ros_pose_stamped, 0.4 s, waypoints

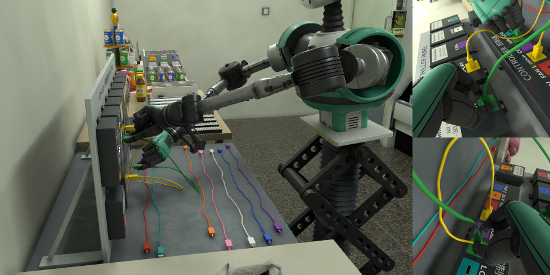R 647 -48 833, 86 0 -50, 0 100 -2, 2, tips 13 36 124, 16 61 125, 7 45 63, -10 42 56, -22 42 51. L 669 101 983, 91 -3 -42, 4 100 2, 1, tips 20 -36 124, 16 -59 125, 7 -45 62, -10 -43 56, -22 -42 50. Base. Camera 625 1168 1336, -15 -93 -32, -99 16 -1
right_pose: {position: {x: 0.6473, y: -0.0478, z: 0.8334}, orientation: {x: -0.006, y: 0.867, z: -0.006, w: 0.498}}
right_gripper: {position: 0.0016}
right_thumb: {thumb_x: 0.0132, thumb_y: 0.0361, thumb_z: 0.1242}
right_index: {index_x: 0.0156, index_y: 0.0605, index_z: 0.1254}
right_middle: {middle_x: 0.0066, middle_y: 0.0451, middle_z: 0.0628}
right_ring: {ring_x: -0.0096, ring_y: 0.0417, ring_z: 0.0563}
right_little: {little_x: -0.0219, little_y: 0.0416, little_z: 0.0510}
left_pose: {position: {x: 0.6691, y: 0.1006, z: 0.9831}, orientation: {x: 0.024, y: 0.843, z: -0.002, w: 0.537}}
left_gripper: {position: 0.0013}
left_thumb: {thumb_x: 0.0201, thumb_y: -0.0357, thumb_z: 0.1236}
left_index: {index_x: 0.0156, index_y: -0.0594, index_z: 0.1255}
left_middle: {middle_x: 0.0069, middle_y: -0.0448, middle_z: 0.0624}
left_ring: {ring_x: -0.0102, ring_y: -0.0435, ring_z: 0.0558}
left_little: {little_x: -0.0224, little_y: -0.0418, little_z: 0.0505}
base: {forward: 0.0000, left: 0.0000, turn_left: 0.000}

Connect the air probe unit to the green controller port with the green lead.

right_pose: {position: {x: 0.6329, y: -0.0475, z: 0.8316}, orientation: {x: -0.006, y: 0.868, z: -0.006, w: 0.497}}
right_gripper: {position: 0.0005}
right_thumb: {thumb_x: 0.0180, thumb_y: 0.0641, thumb_z: 0.1116}
right_index: {index_x: 0.0204, index_y: 0.0323, index_z: 0.1123}
right_middle: {middle_x: 0.0065, middle_y: 0.0451, middle_z: 0.0626}
right_ring: {ring_x: -0.0102, ring_y: 0.0428, ring_z: 0.0558}
right_little: {little_x: -0.0214, little_y: 0.0410, little_z: 0.0511}
left_pose: {position: {x: 0.6800, y: 0.1048, z: 0.9809}, orientation: {x: 0.019, y: 0.842, z: 0.003, w: 0.539}}
left_gripper: {position: 0.0000}
left_thumb: {thumb_x: 0.0201, thumb_y: -0.0681, thumb_z: 0.1077}
left_index: {index_x: 0.0235, index_y: -0.0245, index_z: 0.1066}
left_middle: {middle_x: 0.0069, middle_y: -0.0448, middle_z: 0.0623}
left_ring: {ring_x: -0.0103, ring_y: -0.0436, ring_z: 0.0557}
left_little: {little_x: -0.0213, little_y: -0.0414, little_z: 0.0509}
base: {forward: 0.0000, left: -0.0001, turn_left: 0.000}
